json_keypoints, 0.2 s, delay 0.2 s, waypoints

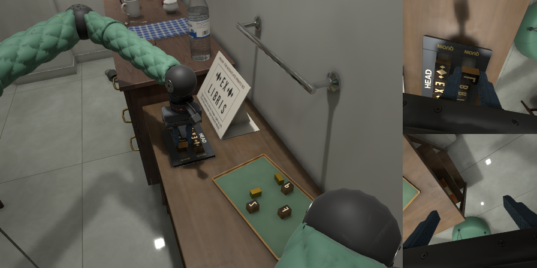R 869 -175 220, 0 0 -100, 0 -100 0, 110. L 640 392 78, -8 -3 -100, -95 -29 8, 29. Camera 741 -351 711, -4 77 -64, 100 0 -7
{"right": {"points": [869.0, -174.3, 339.6, 868.9, -109.6, 219.5, 868.9, -239.6, 219.8]}, "left": {"points": [649.6, 395.6, 197.1, 617.0, 385.2, 79.6, 663.4, 399.3, 75.5]}}

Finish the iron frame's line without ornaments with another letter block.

{"right": {"points": [869.1, -173.9, 339.6, 868.9, -109.1, 219.5, 869.0, -239.1, 219.7]}, "left": {"points": [643.8, 399.7, 175.1, 617.3, 391.7, 57.0, 650.4, 401.7, 54.0]}}
